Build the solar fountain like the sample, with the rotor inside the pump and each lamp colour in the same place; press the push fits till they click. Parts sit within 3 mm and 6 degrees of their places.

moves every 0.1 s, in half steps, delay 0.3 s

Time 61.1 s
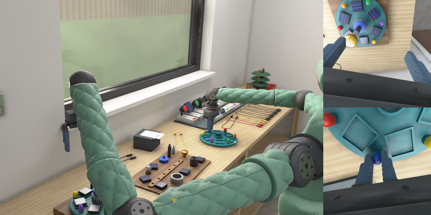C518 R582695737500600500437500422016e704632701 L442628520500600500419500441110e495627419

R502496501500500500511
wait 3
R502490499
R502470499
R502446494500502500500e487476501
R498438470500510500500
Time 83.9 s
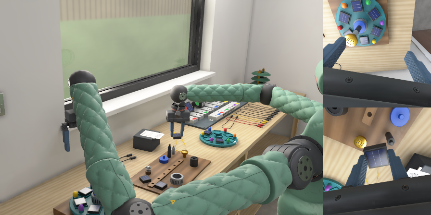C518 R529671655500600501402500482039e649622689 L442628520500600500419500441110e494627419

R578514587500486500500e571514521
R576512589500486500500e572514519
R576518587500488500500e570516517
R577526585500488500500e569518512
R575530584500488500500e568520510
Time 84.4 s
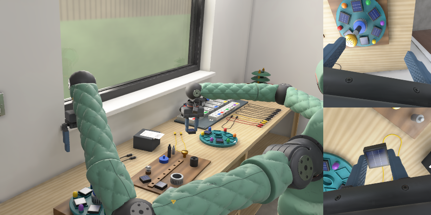C518 R549673678500600500404500471039e672623698 L442628520500600500419500441110e494627419

R573534584500488500500e558520507
R572542581501488498500e555526504
R561546568501490498500e547524502
R542546544500492500500
R523538523
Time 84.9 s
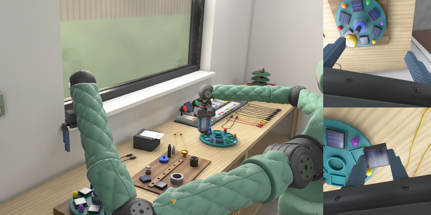C518 R566680698500600500408500462039e693627701 L442628520500600500419500441110e494627419

R510514509502498501500
R504500501
hold
hold
R502506499
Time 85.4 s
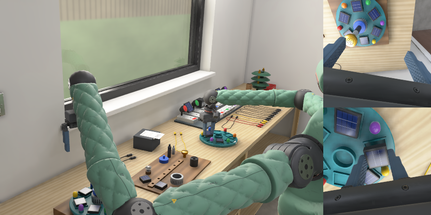C518 R576690709500600500410500456039e702631701 L442628520500600500419500441110e495627419

R502516499498498501500
R502520499
R502514501
R502508499
R502508499
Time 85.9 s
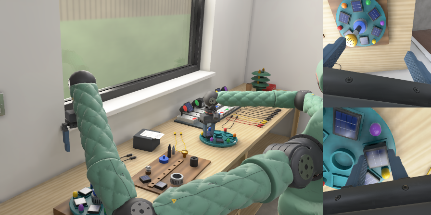C518 R576693708500600500411500455039e702632701 L442628520500600500419500441110e494627419

hold
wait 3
R502498499500500500510
hold
hold
hold
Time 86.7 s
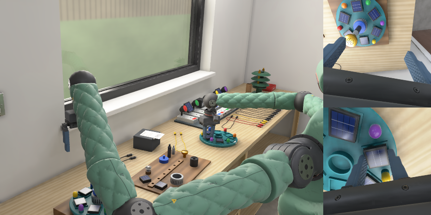C518 R576695708500600500411500455039e702634701 L442628520500600500419500441110e494627419

R502494499
R499472496
R491448485
R473436460e461474500
R456444432500500500503e438476498
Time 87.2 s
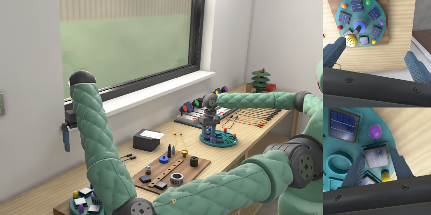C518 R576695708500600500411500455049e702634701 L442628520500600500419500441110e494627419

R442456414e427486495
R439468411e417494492
R437476409e416494488
R439486409500498500500e412500487
R434482406e410496482
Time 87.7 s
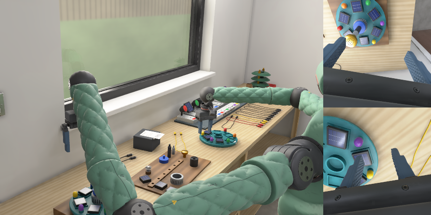C518 R567683696500600500411500455052e694629701 L442628520500600500419500441110e494628419

R438494407e412508481
R436490406e409502478
R436498404e406506473
R436496406e404504470
R435494404
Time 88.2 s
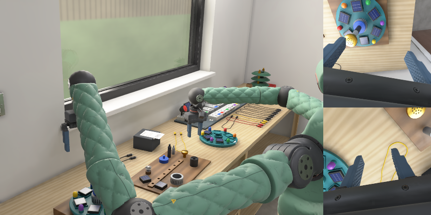C518 R550679673500600500411500454052e674626698 L442627520500600500419500441110e494627419

R440504407
R436500406
R436504404499498502500e403506451
R438506407
R436506406
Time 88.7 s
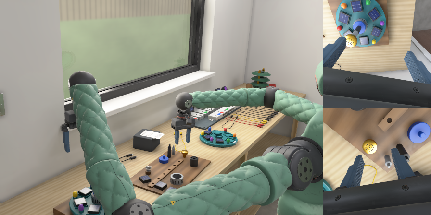C518 R533679649500600500411500454052e652627691 L442628520500600500419500441110e494628420

R438512407
R437510409500498500500e405508435
R437512409
R437514409
R438516407
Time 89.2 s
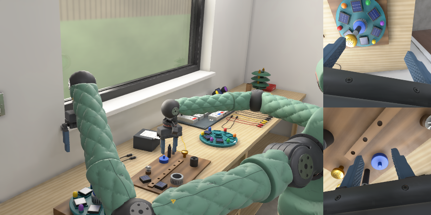C518 R515682624500600500411500454052e630628679 L442628520500600500419500441110e495627419

R441522412e419518423
R444530415e424516422
R457530437e439518434
R472530457e456528449
R489518480
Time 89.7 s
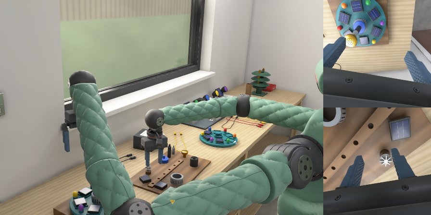C518 R499687601501600500412501453052e610631662 L442628520500600500419500441110e494627419

hold
hold
hold
R502508501502498501500
R502520501
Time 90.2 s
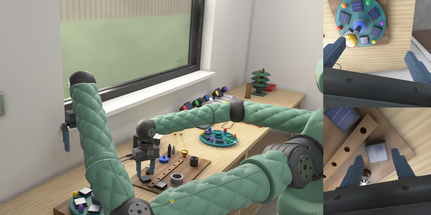C518 R492693591500600500412500453052e602634654 L442628520500600500419500441110e494626419

R502522501
R502512501
R502504499
hold
hold
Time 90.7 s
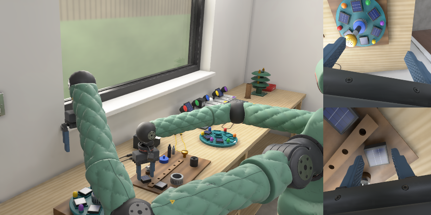C518 R491697591500600501412501452052e602636653 L442628520500600500419500441110e494626419

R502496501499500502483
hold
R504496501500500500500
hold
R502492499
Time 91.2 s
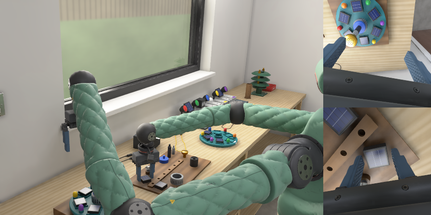C518 R491698591499600500412500452044e602636654 L442628520500600500419500441110e494626419

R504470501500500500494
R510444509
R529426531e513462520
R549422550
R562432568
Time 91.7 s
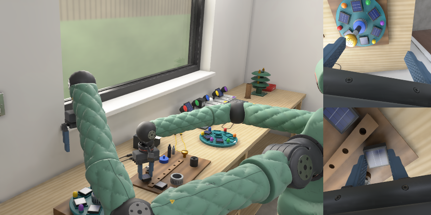C518 R492694592500600500412500452039e602635654 L442628520500600500419500441110e494626419

R571446577
R573462582
R575470584500502500500e571488560
R576476587
R577480585
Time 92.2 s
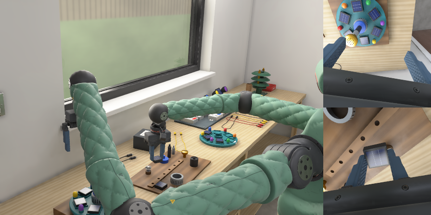C518 R505678607499600501412500452039e614627667 L442627520500600500419500441110e494626419

R577484585
R577488585e577502545
R578490587501502498500e576502541
R578492587e580502540
R578496587e581506536
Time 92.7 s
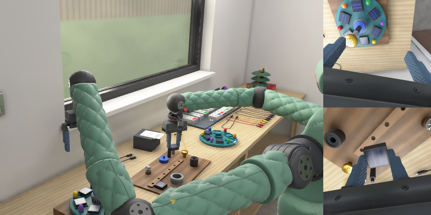C518 R524674629499600500412499453039e636625683 L442628520500600500419500441110e494627419

R576496587e582506534
R579500585e583506528
R578500587e584506527
R578502587500502500500e583506522
R580502588e584506520
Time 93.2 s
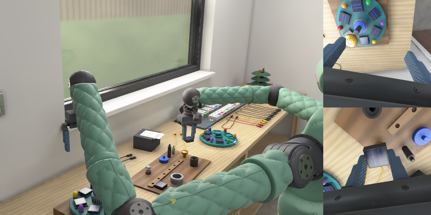C518 R544673651500600501411500454039e660624694 L442628520500600500419500441110e494627419

R581506586
R578506587
R576508587
R578508587e577508506
R577510585500502500500e574506503
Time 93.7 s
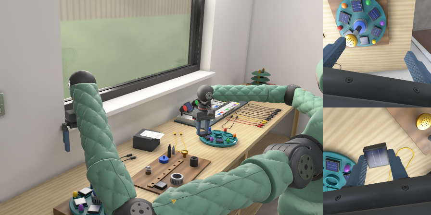C518 R563674673499600500411500454039e685625700 L442628520500600500419500441110e494627419

R578512587e570506502
R578516587e565512499
R576518587e565514497
R574514586e559508495
R577526583e555514494
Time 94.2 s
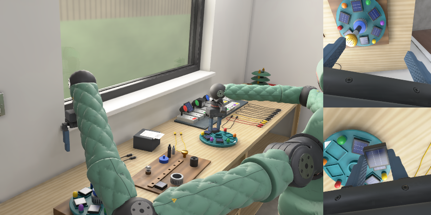C518 R583678695499600500411500455039e708626702 L442628520500600500419500441110e495627419

R575528582e552516493
R570530579501502498500e543516493
R554534560e528512495
R537534539
R518520517
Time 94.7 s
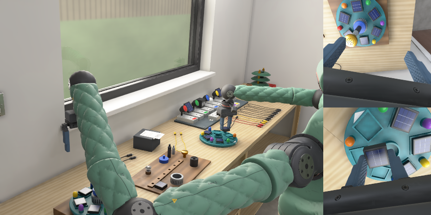C518 R602684717500600500411500455039e726629700 L442628520500600500419500441110e495627419

hold
hold
hold
R502506501499500502500
R502516501
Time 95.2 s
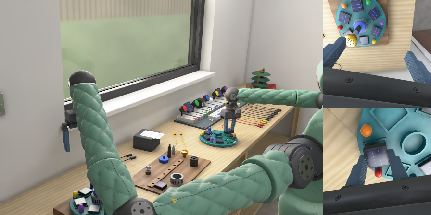C518 R608690724500600500410500456039e732631699 L442628520500600500419500441110e494627419

R502520501
R502514501
R502510499
R502510499
hold
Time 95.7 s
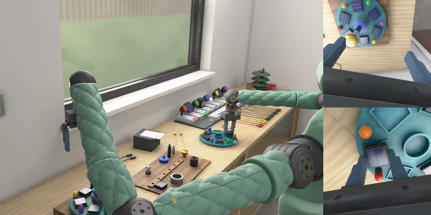C518 R608693725500600500410500456039e732633699 L442628520500600500419500441110e494627419

hold
hold
R502498499502500501510
hold
hold
hold
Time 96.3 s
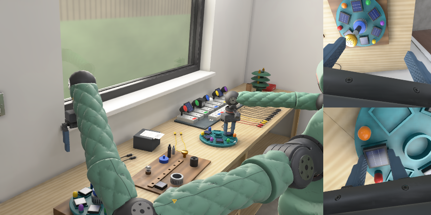C518 R608695725500600500410500456039e732634699 L442628520500600500419500441110e494627419

R499484496
R495458488499498502500
R482440468499496502503
R462438440500494500500e461476508
R444448415500490500500
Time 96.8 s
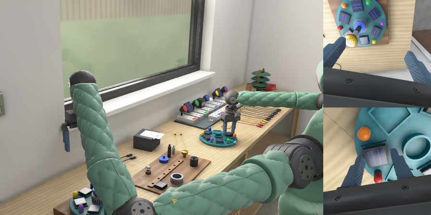C518 R607694724500600501410500456049e732634699 L442628520500600500419500441110e494627419

R438460405500490500500
R437472402498490499500
R437478402498490499500e421494508
R438482401500490500500e415490506
R438484401500490500500
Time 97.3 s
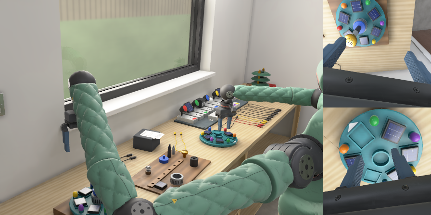C518 R595681706499600501414500450052e724629700 L442628520500600500419500441110e494627419

R438488401500490500500
R435488402499490502500
R436494400499490502500e406500496
R437496402498492499500
R436496400500490500500
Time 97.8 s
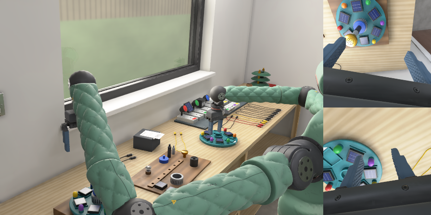C518 R578677681500600501418500442052e705627702 L442628520500600500419500441110e494628420

R436500398500490500500
R434498398499490502500e396502480
R436500400499490502500
R439500403500490500500
R437502402500490500500
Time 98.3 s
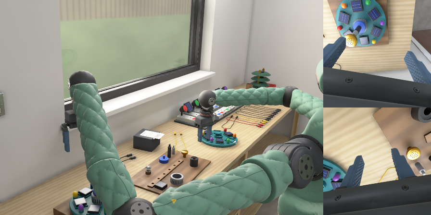C518 R561677655500600501424500435052e682627700 L442628520500600500419500441110e494627419

R437504402500490500500
R435506402499492502500e395508458
R436506400499492502500e393508451
R436508398499490502500e396510447
R438510401498490499500e396512441
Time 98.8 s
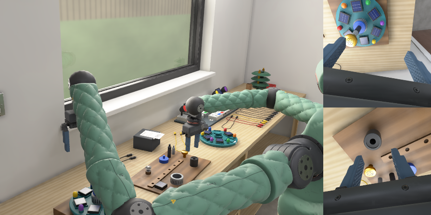C518 R545678632500600501429501430052e656628692 L442628520500600500419500441110e494627419

R436514400498490499500e399514438
R437512402499490502500e404512435
R437518402499490502500e405518429
R439522403500490500500e405518423
R439528403500490500500e410520420
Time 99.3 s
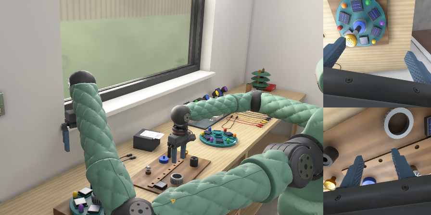C518 R526682604500600500436500423052e631629680 L442628520500600500419500441110e494626419

R449534418499492502500
R464534443499494502500
R482530468
hold
R501500498
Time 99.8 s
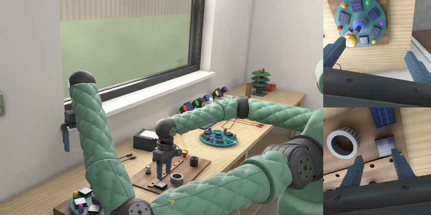C518 R511690581501600500442500418052e610632662 L442628520500600500419500441110e494627419

hold
hold
R502510501
R502520501
R504522501
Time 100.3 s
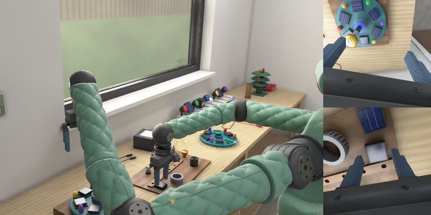C518 R509693579500600500443500418052e607635659 L442628520500600500419500441110e494626419

R504514501501500502500
R504506499
hold
hold
R502498499500498500483
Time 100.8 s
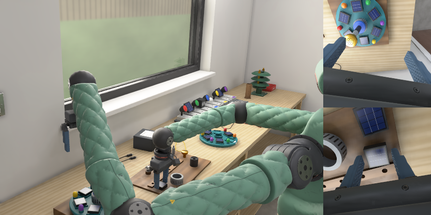C518 R509697579500600500443500418052e607637659 L442628520500600500419500441110e494627419

hold
R502498501500500500500
R502496501
hold
hold
R504482501500500500494
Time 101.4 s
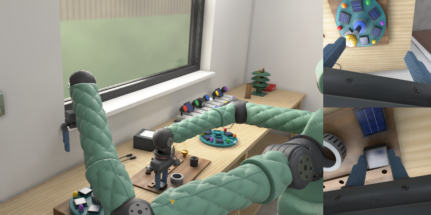C518 R509698579500600500443500418039e607637659 L442628520500600500419500441110e494627419

R507456504
R518432519e506466510
R535420540
R549422563
R560434576
R567448584
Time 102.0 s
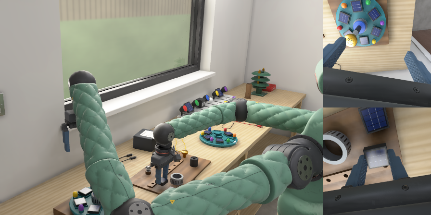C518 R510691580500600500443500418039e608633660 L442628520500600500419500441110e494627419

R569460585e570482556
R568468586
R569470591
R571478589
R573480592
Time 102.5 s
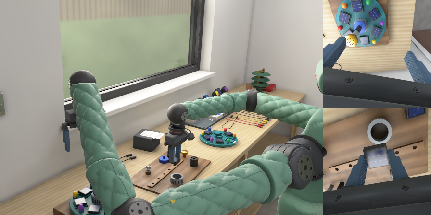C518 R525676599499600500443500418039e625626676 L442628520500600500419500441110e494627419

R571484589e582494541
R571486589
R571488589
R571492589500498500500
R573494592
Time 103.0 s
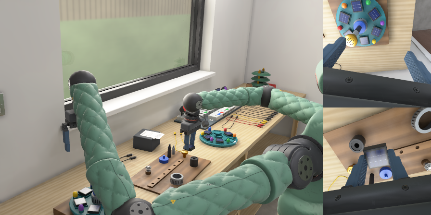C518 R542670622499600500443500418039e649624690 L442628520500600500419500441110e494627419

R573498592e591500524
R573498592
R572500594
R573506592
R571506589
